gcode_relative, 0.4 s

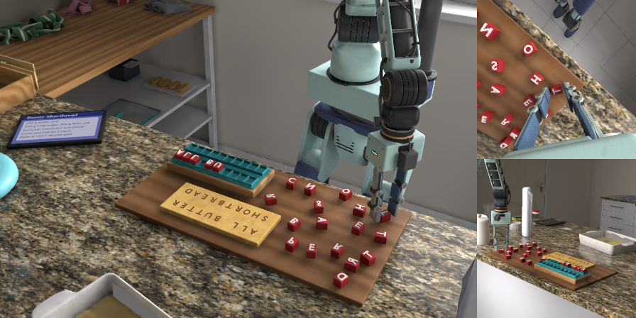R 371 320 43, 0 0 -100, -93 36 0, 34. Base. Camera 1244 753 785, -59 -59 -55, -70 72 -2

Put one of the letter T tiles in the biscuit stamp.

G91 G1 X0.0 Y-0.2 Z-0.4 A0.0 B0.0 C0.0 S17.4
